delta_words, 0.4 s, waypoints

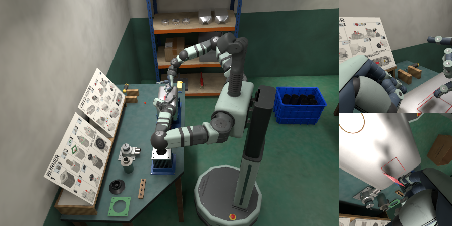R -125 1013 1314, -86 38 -34, 51 65 -56, 70, tips 12 -17 101, 16 95 102, 5 36 62, -8 34 55. L -128 1032 1228, 13 59 79, 92 23 -32, 0, tips 18 -37 68, 14 -41 105, 5 -37 62, -8 -34 55. Base. Camera 2060, -5 68 73, 100 7 0

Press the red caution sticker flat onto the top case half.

R right 0 close 1t500500500i500502499m500500500r500500500 L right 0t500500500i500500500m500500500r500500500 B500500500
